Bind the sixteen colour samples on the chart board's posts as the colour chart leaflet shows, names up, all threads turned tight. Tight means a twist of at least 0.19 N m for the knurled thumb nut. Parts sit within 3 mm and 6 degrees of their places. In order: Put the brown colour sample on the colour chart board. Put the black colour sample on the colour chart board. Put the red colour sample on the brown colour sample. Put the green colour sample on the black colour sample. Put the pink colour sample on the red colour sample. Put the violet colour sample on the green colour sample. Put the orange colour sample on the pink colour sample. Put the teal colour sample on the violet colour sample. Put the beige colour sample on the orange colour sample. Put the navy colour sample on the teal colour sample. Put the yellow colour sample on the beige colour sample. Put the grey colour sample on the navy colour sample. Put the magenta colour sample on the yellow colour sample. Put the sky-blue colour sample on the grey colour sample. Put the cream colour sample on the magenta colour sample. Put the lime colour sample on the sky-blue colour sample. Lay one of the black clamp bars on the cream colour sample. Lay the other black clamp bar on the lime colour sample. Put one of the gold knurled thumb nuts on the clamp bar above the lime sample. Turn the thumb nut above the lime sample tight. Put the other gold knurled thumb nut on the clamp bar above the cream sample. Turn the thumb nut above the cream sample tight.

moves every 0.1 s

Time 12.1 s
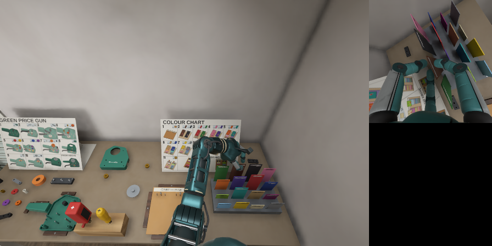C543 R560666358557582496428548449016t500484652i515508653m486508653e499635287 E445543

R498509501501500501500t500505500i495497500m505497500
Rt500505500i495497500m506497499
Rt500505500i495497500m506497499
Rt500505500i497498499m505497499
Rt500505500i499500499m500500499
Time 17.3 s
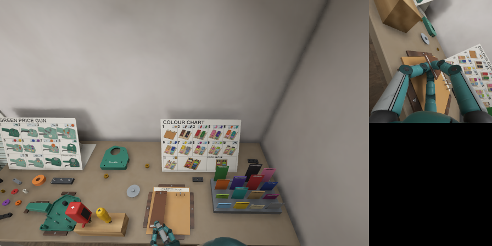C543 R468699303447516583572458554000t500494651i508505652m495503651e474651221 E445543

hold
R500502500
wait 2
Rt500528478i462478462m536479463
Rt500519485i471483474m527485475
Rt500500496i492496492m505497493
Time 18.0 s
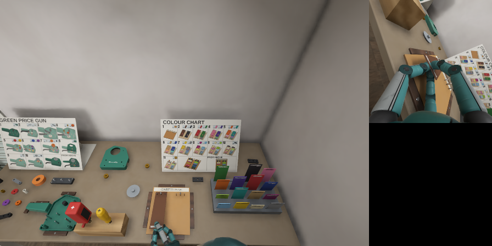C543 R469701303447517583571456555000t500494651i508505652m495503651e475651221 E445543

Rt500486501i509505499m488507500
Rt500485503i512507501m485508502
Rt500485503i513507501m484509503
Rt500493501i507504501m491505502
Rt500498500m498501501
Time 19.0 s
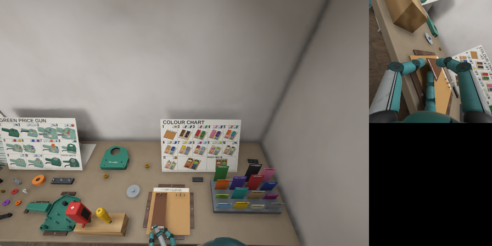C543 R468700297447517583571456555028t500478652i520511652m480511653e470650219 E445543

R498492484501499498500
R501489490503496495500
R509491499509490486500
R520495508516483476500
R536495515519479470500
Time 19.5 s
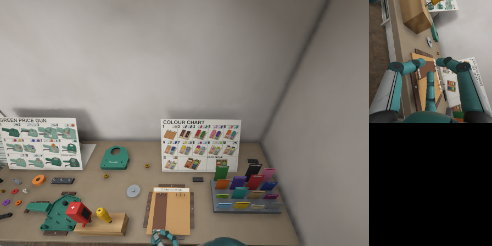C543 R472696294439518577552436556028t500478652i520511653m481511653e469650221 E445543

R549493520519479468500
R556490523517480468500
R557488523515481470500
R557486523513482471500
R555484522511483473500
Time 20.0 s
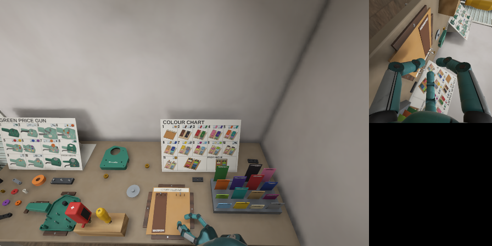C543 R500691305428536560487409539028t500478652i520511653m481511653e488653236 E445543

R554481522509483474500
R554478522507482475500
R553475523505482476500
R551474524503483477500
R549472526502484477500
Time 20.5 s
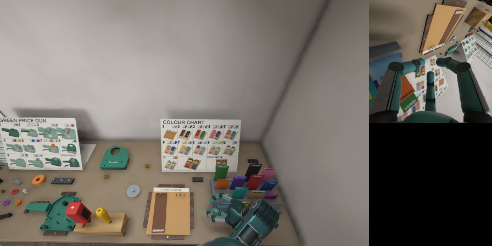C543 R529680316433562542438423516028t500478652i520511653m481511653e508649254 E445543

R548471527501484477500
R545472529500485477500
R544473532499485477500
R543474535498485477500
R542475538498485476500
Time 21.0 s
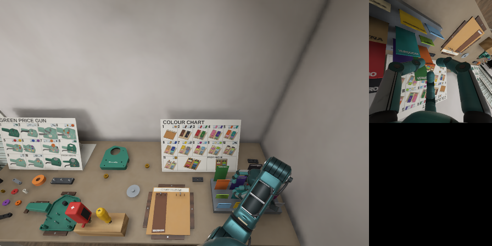C543 R555666332455586524411455493028t500478652i520511653m481511653e523635274 E445543

R540477540497484474500
R539480541496484473500
R536486541494483472500
R532492538493482472500
R521499527493484477500
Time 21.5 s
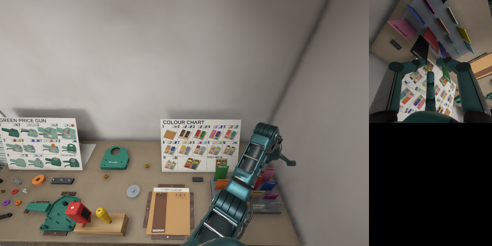C543 R576657353496600506406499465028t500478652i520511653m481511653e526619291 E445543

R511503516493487483500
R503505507494492489500
R500504502496495493500
R499503500498498497500
R500502499
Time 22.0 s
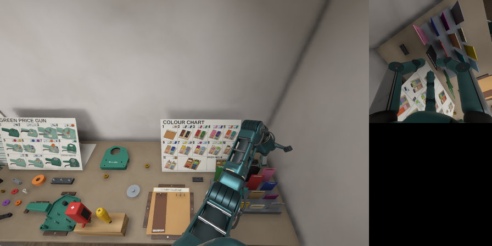C543 R580658357515599497414512451028t500478652i520511653m481511653e523618295 E445543

hold
hold
hold
R499507500t500503500i497498500m503498500
R499515500t500505500i495497500m505497500
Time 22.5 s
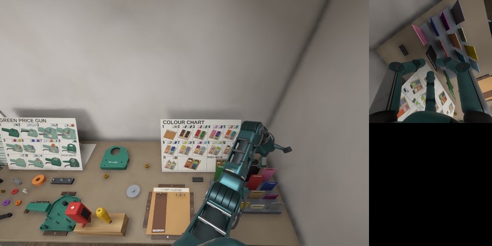C543 R580661357515599497413511451026t500479652i519511653m482511653e523618295 E445543

R499519500
R500518501t500505500i495497499m505497499
R500514501500499500500t500505500i495497499m505497499
R500509500t500505500i495497500m505497500
Rt500505500
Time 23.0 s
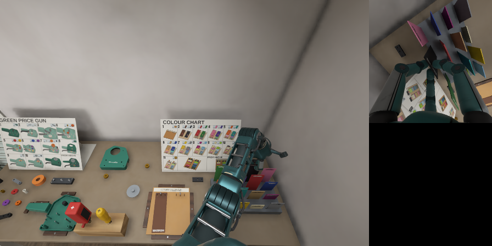C543 R579668357515599497414511450009t500487652i511507653m489506652e522619294 E445543

R500501500t500505500i496498500m504498500
Rt500505500i495497500m505497500
Rt500505500i497498500m505497500
Rt500499500i499500500m505497500
R500498500t500507496i489494493m509495494
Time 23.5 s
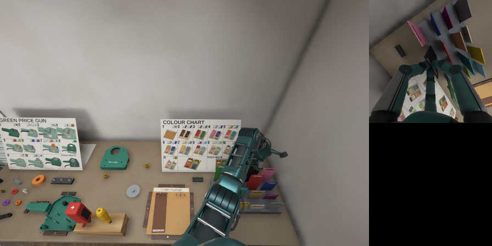C543 R580668357515599497414511451003t500490653i510506654m493504654e522619294 E445543

R500490500t500519488i474485480m524486481
R500479499500501501500t500530478i463478464m535480464
R500464497500502505500t500531476i461478461m536479461
R501452495500504510500
R501444490502508517500t500529478m535480463
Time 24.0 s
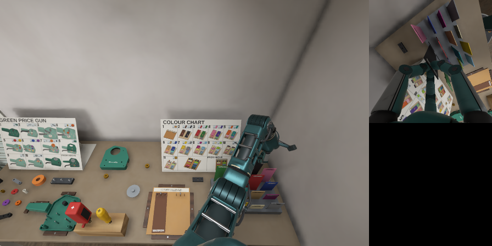C543 R579651356504600497411503455000t500494651i508505652m495503651e526614296 E445543

R499442485504511524500
R494445479506515530500
R487454476509519535500
R476479480511521539500
R466505486512522540500
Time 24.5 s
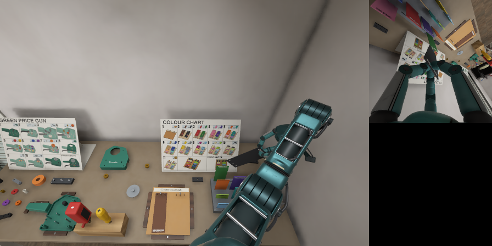C543 R570630347450584520414454479000t500494651i508505652m495503651e541602292 E445543

R459527489511522539500
R456540490508521537500
R456546486504520535500
R456547482501520532500
R457546477499520529500
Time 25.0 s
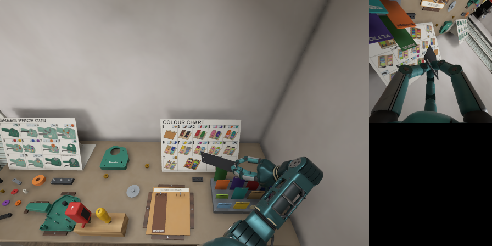C543 R547650340425540552453412500000t500494651i508505652m495503651e534628273 E445543

R458543474497519527500
R457541471494518526500
R457538470493517526500
R455536468492517526500
R455532467491518526500
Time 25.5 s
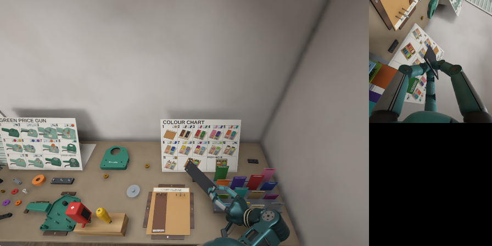C543 R524670325434513574502402519000t500494651i508505652m495503651e510649251 E445543

R454530465489518527500
R453528463488519527500
R453527464487520527500
R453526465486522528500
R457524470485523529500
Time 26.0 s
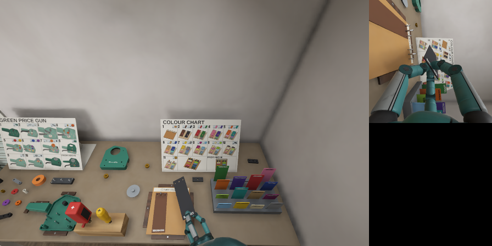C543 R500685307464507593559424528000t500494651i508505652m495503651e477653230 E445543

R464521476485523528500
R477517485487519523500
R489512493491514516500
R497507498495508509500
R500503500498503504500
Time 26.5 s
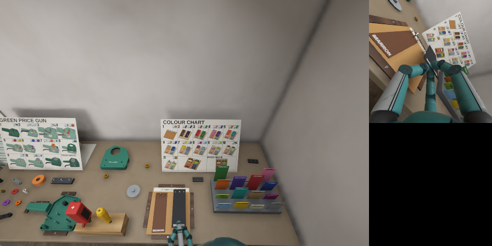C543 R492692301487516598586452519000t500494651i508505652m495503651e460648223 E445543

R501501501499501502500
hold
hold
hold
hold
R500503500
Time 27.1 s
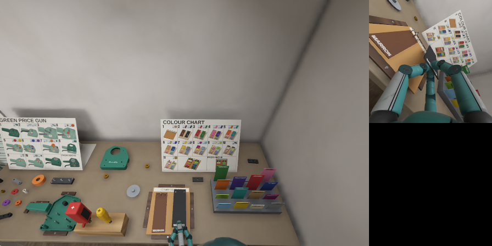C543 R492692301487516598586453519000t500494651i508505652m495503651e460648223 E445543

R500506501499501500500
R500507501
R500506501
R500505501
R500505501
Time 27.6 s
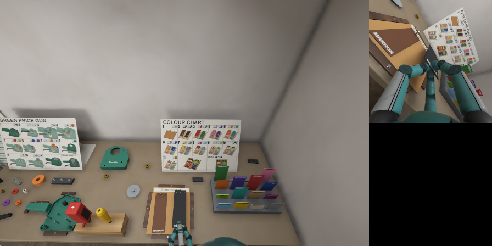C543 R492695302488517598586453519000t500494651i508505652m495503651e461648223 E445543

R500506501
R500508500
R500510500
R500510500499500499500
R500509500
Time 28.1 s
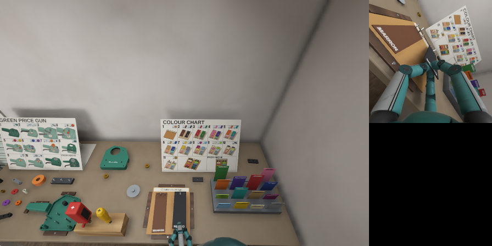C543 R492699302488517598586453519000t500494651i508505652m495503651e462649223 E445543

R500509500500500499500
R500506500
hold
hold
hold
Rt500525481i465480467m532482468
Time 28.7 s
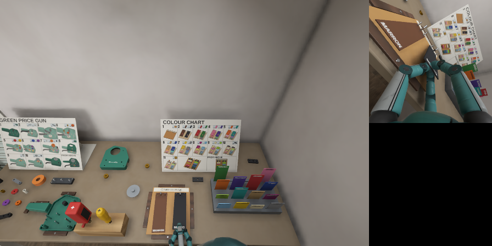C543 R492702302488517598586452519000t500494651i508505652m495503651e463649224 E445543

Rt500510492i481489485m516491485
Rt500491500i503502498m494503498
Rt500484502i511506500m486508501
Rt500483503i513507501m485509502
Rt500488502m487508503
Rt500496500i504503501m495503501
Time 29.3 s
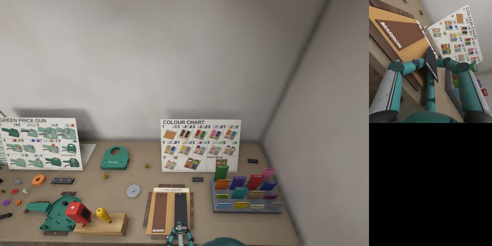C543 R492702302488517598586452519028t500477652i519511652m481511652e463649224 E445543

Rt500501500m500500501
R500500497i499499500m502499500
R499499491t500507497i492495496m508495496
R498498487t500501500i499500500m501500500
R497496486
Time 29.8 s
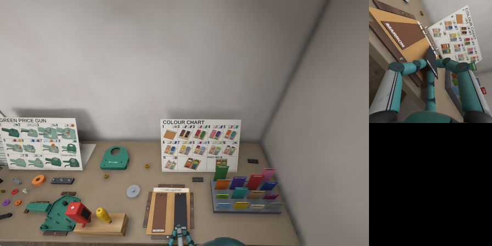C543 R491702299488518598586452519021t500481651i516509650m484509651e461649226 E445543

R498493487500499499500t500497502
R499490489500497497500
R504490494500491491500
R511493500501482481500
R522493506501475472500
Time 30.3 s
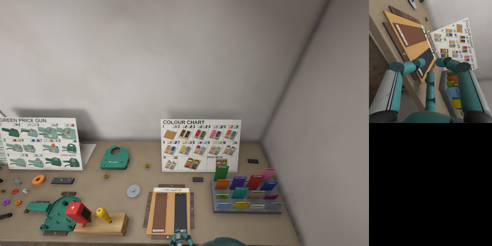C543 R493697294477520595574440530027t500478653i519511652m481511653e461649228 E445543

R534491513501472467500
R542488519502472465500
R547486523502472464500
R550483526500472463500
R550481528499473463500
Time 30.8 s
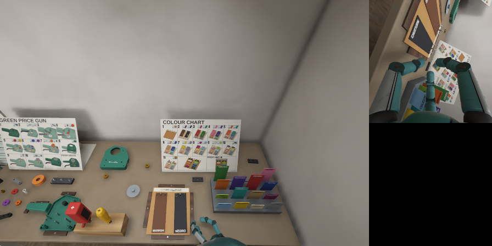C543 R514691304451543576501413550027t500478653i519511652m481511653e486653235 E445543

R550478529498473463500
R549475530497474464500
R547473530495475466500
R546471531493475467500
R544470532491475467500
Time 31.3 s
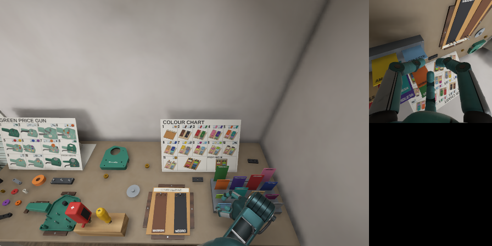C543 R540679319460578547428441536027t500478653i519511652m481511653e507648255 E445543

R542470533491476467500
R541471533489476467500
R541471534488476465500
R539475533486476465500
R538481531484476464500
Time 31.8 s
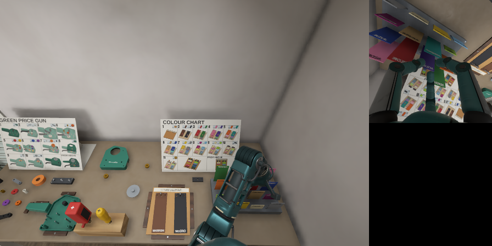C543 R564664336502599517400502500027t500478653i519511652m481511653e514638277 E445543

R534489527483476466500
R528498521483477468500
R519505514485480473500
R510510506487485479500
R503510502491490486500
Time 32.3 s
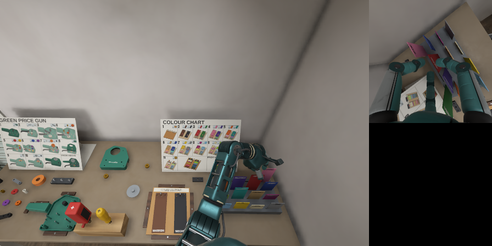C543 R579662346549587498421544457027t500478653i519511652m481511653e509636282 E445543

R500508500495493492500
R500505499497496496500
hold
hold
hold
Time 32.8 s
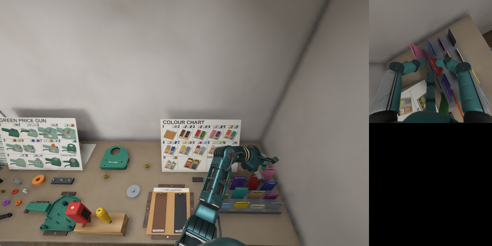C543 R579664346556583497428547450027t500478653i519511652m481511653e507638280 E445543

hold
hold
R499507500t500506500i496498500m505497500
R499515501
R500519501500500499500t500506500i496498500
R500518501t500506500i496498500m505497500
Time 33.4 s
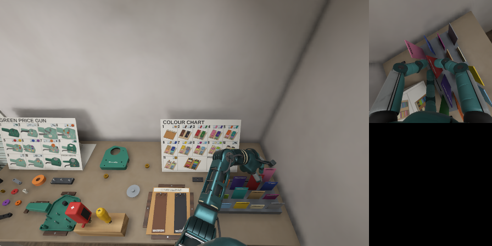C543 R579670346557582496428548450017t500484653i515509652m486508653e507639279 E445543

R499513501t500506500i496498500m505497500
R499508501t500506500i496498500m505497500
R500504500t500506500i496498500m505497500
Rt500506500i496498500m505497500
Rt500505500i496498500m505497500
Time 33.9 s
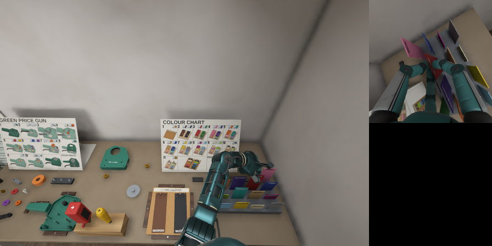C543 R579673346557582497428548450003t500492653i511506653m492505653e506639279 E445543

Rt500506496i493496496m508496495
Rt500519488i478487484m523487482
R500498500t500529478i466480469m534480466
R500489500t500532475i464479464m537479461
R500478499
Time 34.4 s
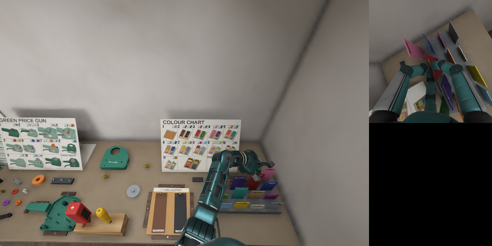C543 R579670346557582497428548450000t500495652i508505651m495503651e506639279 E445543

R501464494500502501500
R502453488501504503500i465480466m536479463
R501446482503506506500
R499444477507508510500
R494445472515510517500
